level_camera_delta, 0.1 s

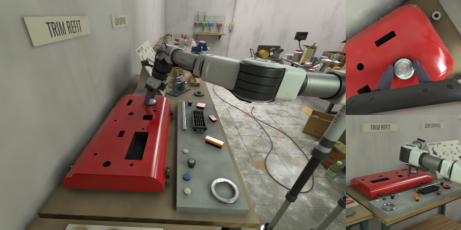R -96 336 705, -36 92 13, 34 0 94, 49. Base. Camera 1275, 1 51 86, 100 -3 0

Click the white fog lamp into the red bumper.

R500503500500500500512 B500500500
